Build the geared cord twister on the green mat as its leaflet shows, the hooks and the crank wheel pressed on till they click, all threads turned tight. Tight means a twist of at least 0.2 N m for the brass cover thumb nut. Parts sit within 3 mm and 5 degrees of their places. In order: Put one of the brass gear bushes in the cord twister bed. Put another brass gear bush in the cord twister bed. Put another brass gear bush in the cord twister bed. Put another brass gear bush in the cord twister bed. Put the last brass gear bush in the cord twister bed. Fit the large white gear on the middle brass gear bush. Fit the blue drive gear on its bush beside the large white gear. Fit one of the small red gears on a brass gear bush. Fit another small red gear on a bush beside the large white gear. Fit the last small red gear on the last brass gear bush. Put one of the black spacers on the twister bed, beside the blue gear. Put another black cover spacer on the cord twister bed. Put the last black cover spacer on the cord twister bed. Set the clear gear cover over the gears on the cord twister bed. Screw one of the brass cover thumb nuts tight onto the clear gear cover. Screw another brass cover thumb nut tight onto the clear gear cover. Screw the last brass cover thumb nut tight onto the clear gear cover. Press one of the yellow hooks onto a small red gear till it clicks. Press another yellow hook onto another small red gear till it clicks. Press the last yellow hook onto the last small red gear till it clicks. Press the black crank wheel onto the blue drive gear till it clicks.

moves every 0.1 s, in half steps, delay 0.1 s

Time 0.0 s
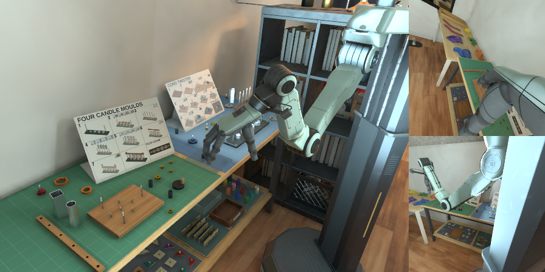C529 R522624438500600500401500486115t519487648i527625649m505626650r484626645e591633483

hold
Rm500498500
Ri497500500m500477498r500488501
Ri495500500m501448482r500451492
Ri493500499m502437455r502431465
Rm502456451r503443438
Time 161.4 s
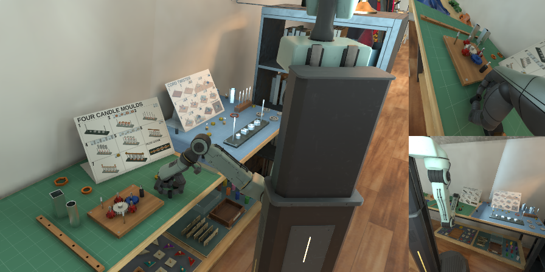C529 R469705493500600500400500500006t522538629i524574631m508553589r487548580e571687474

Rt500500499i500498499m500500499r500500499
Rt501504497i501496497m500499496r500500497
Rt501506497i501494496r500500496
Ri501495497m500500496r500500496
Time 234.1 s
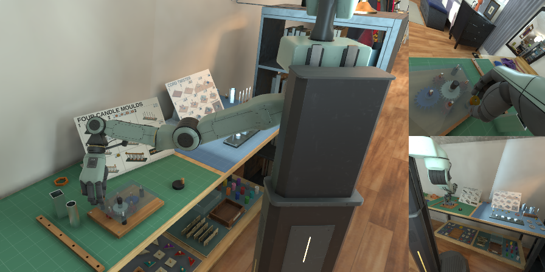C529 R407690468500600500497500400026t520533649i531579650m508579650r487549579e487630486

R500500500500506500500t500506500m500494500
R502500501500506500500t500507498i499495498m500497498
R502500501500506500500t502521493i498489496m499492496r500500497
R500500500500508500500t503525491i497487495m499490495r500500496
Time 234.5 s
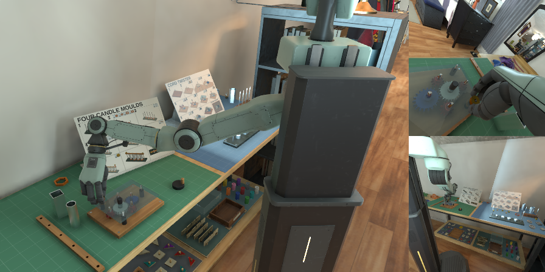C529 R407690468500600500493500400019t519536649i531574651m508575650r487549579e489633486

R500500500500522500500t502519494i498490497m500492497
R501498498500538500500t503521493i498488496m500491496r500500497
R501498498500544500500t503524491i498487495m499489495r500500497
R501500498499546502500t504528489i497485494m499488494r500500497
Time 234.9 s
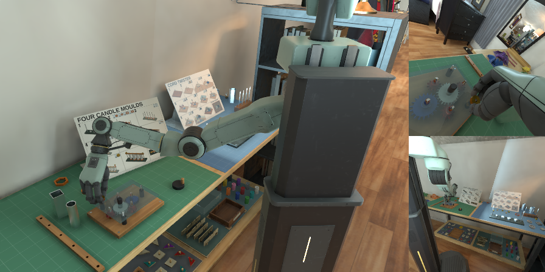C529 R407690468500600500476500403017t519538649i531574650m508574650r487549575e493641485

R501500498499556502500i497486495r500501497
R501498498500566500500t505531488i497485495m500487495r500501497
R501498498500570500500t506534486i497483494m500486494r500501497
R501498498500574500500t506533487r500501497
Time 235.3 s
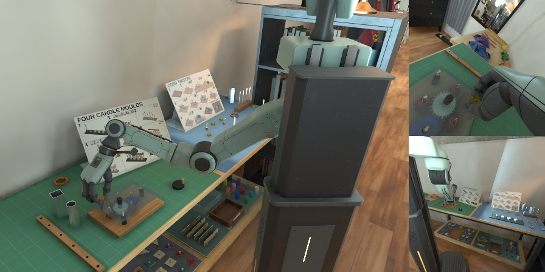C529 R407690468500600500437500422016t518538648i531573650m508574649r487549571e504655483

R501498498500574500500t505531488i497484494m499486494
R499498498502572501500t505529489i497485495m499487495r500502498
R499498498502572501500t505528490i497486495m499488495
R499498498502572501500t505526490i497487495m499489495
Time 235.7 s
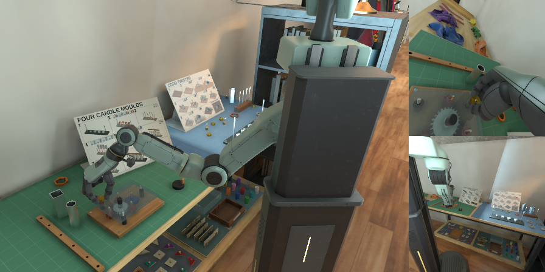C529 R407690468500600499405500468016t518538648i532573650m508574649r487551568e514664476

R499498498502572501500t505525491
R499498498502572501500i497488496m500490496
R499498498502572501500i497487496
R499498498502572499500t506526490i497486495m500489495
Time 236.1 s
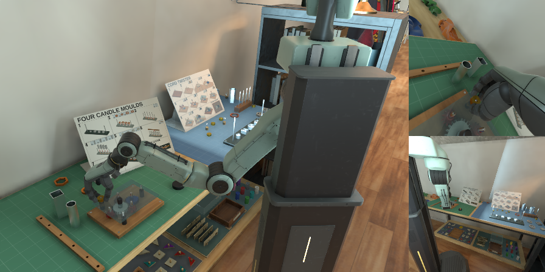C529 R407690468499600499403500524016t519538648i531573650m508574649r487552567e517667469

R499498498502574499500
R499498498502576499500
R499498498501578498500
R499498498501576498500t505528490i498485495m499488495
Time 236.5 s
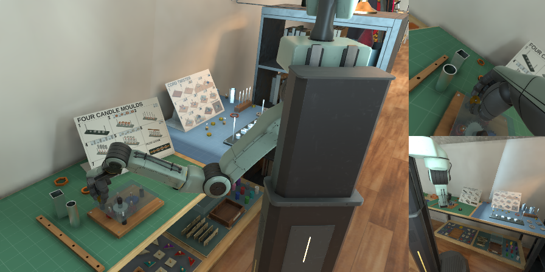C529 R407690468499600499431500573016t519538648i531574650m508574649r487552567e511662461

R498498499501572498500t505529489i498484494
R498498499501566498500
R498496499502556499500
R498496499501546496500i497485495
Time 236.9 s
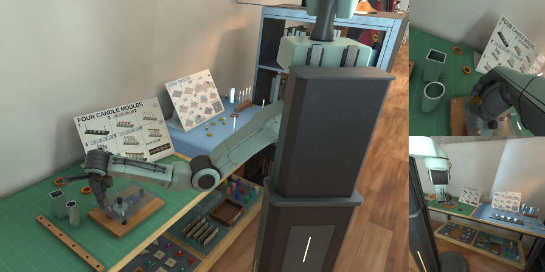C529 R407690468499600499480500598016t519538648i532573650m508574649r487552567e500650456

R498498499499542498500
R498498499501540498500
R498496499501532498500t506527490
R498498499499516498500
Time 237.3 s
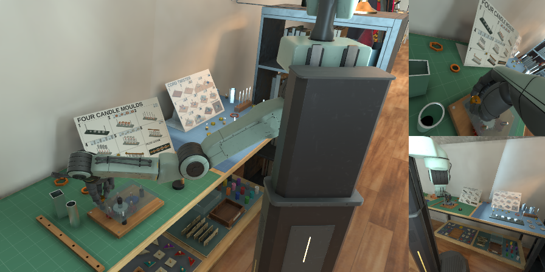C529 R406690468499600500514500599016t519539648i532573650m508574649r487552567e491636453

hold
hold
hold
R500498500500498500500t503515496i498492498m500494498
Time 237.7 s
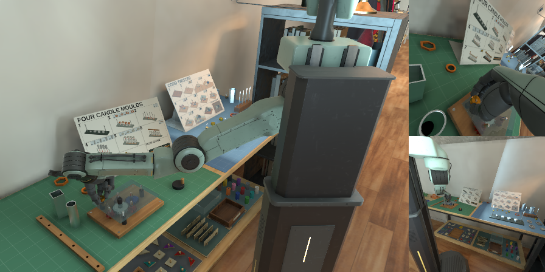C529 R406690468500600500521500598016t519538648i532573650m508574649r487552567e489631453

R500498500500494500500t500501500i500499500m500499500
Rt500499500i500501500m500501500
R498498499499492498500
R499498498499476498500t500500499i500501499m500501499
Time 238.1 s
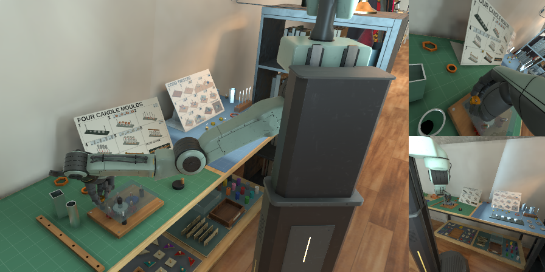C529 R406690468499600500518500598020t518536649i532575651m508576650r487552567e490633453

R501500498500462500500
R502500499502456501500t500497500i500504500m500503500
R502500501500454500500m500503500
R502502501500446500500i500502500
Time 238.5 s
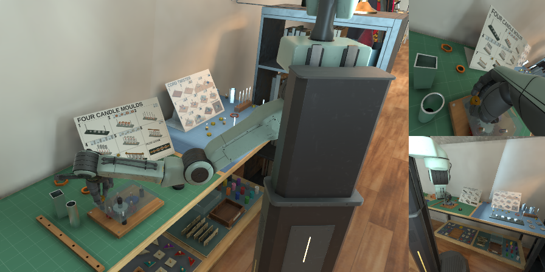C529 R406689467500600500489500599024t518535648i532577650m508579650r487552567e496644454

R502502501500434500500i500501500r500499502
R502502501500428500500i499501500m500499500r500498506
R504500501500426500500t501500500
R504500501500424500500m501499500r500499507
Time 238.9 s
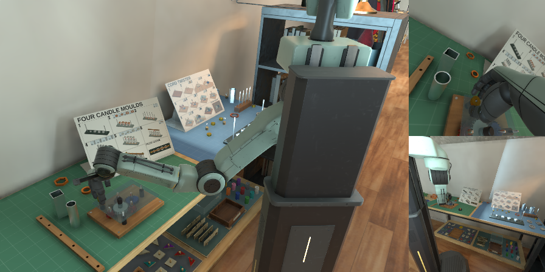C529 R406690467500600500442500581027t518533648i531579650m507580649r487550571e507657458

R502502501499424502500r500499506
R501502502498424501500r500499505
R501502502498426499500r500499503
R499500502498428499500
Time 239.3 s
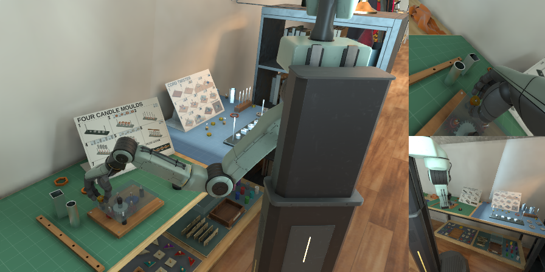C529 R407690468500600501406500535026t519534648i531579650m508579649r487549578e515666466

R500502500498428499500r500500501
R500500500498428499500
R499500502498428499500
R501500502498428499500
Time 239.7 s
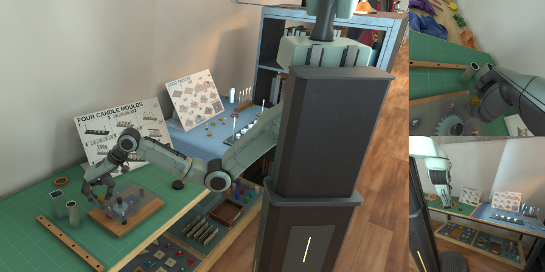C529 R407690468500600501402500480026t519534648i531579650m508579649r487549579e515666473

R499500502496428499500
R499502502497426497500
R499500502499426498500
R500500500498430499500
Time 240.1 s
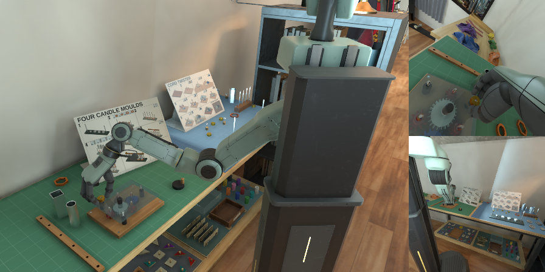C529 R407690468499600501429500430026t519534648i531579650m508579649r487549579e508659480

R501498502498434499500
R502498501499444498500
R500498500499454498500
R500498500499460498500
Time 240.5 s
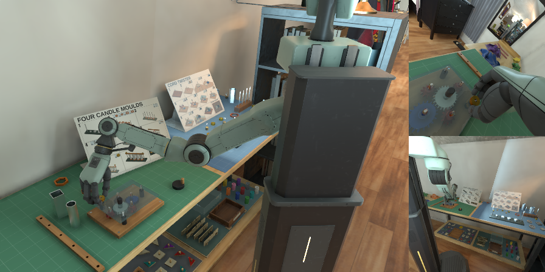C529 R407690468499600500468500405026t519534648i531579650m508579649r487549579e497646485

R499498502500462500500
R500500500500464500500
R500498500500478500500
hold
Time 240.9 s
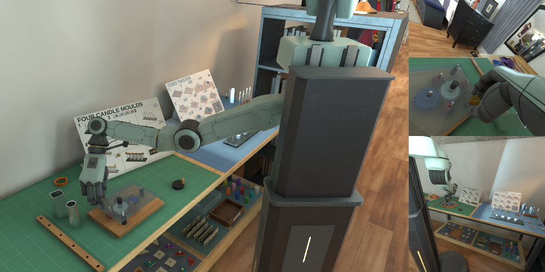C529 R406690468499600500496500400026t519534648i531579650m508579649r487549579e488632486

hold
hold
R502500501501502498500t500502500i500496500m500497500
R501500498501504498500t500503500i500495500m500496500
R501500498500506500500t500503501i500495500m500496501
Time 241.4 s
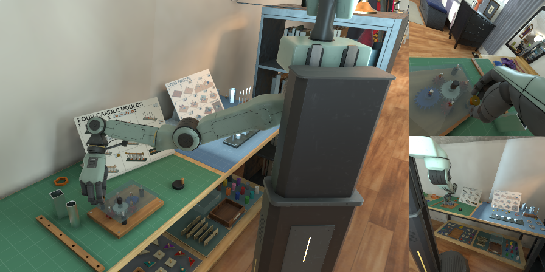C529 R407690468500600500496500400023t519535648i531577650m508578650r487549579e488630486

R500500500500506500500t500498501i500495500m500495501
R502500501500506500500t501506499i499496499m500498499
R502500501500508500500t502521493i498490496m499492495r500500497
R499500502500522500500t504534487i497485494m499486492r500500496
